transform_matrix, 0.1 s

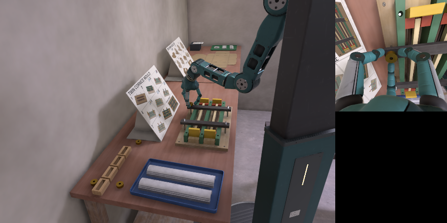R 458 225 90, 0 0 -100, -92 -39 0, 37, tips 0 -27 152, 23 14 152, -23 13 152. Base. Camera -705 604 701, 86 -18 -47, -24 -97 -8
matrix: 0.387 -0.922 0.000 0.458 -0.922 -0.387 0.003 0.225 -0.002 -0.001 -1.000 0.090; gripper: 0.037; thumb: 0.000 -0.027 0.152; index: 0.023 0.014 0.152; middle: -0.023 0.013 0.152
base: 0.000 0.000 0.000

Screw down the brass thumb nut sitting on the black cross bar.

matrix: 0.386 -0.923 -0.001 0.458 -0.923 -0.386 0.002 0.225 -0.002 0.000 -1.000 0.090; gripper: 0.035; thumb: 0.000 -0.025 0.152; index: 0.021 0.013 0.152; middle: -0.022 0.012 0.152
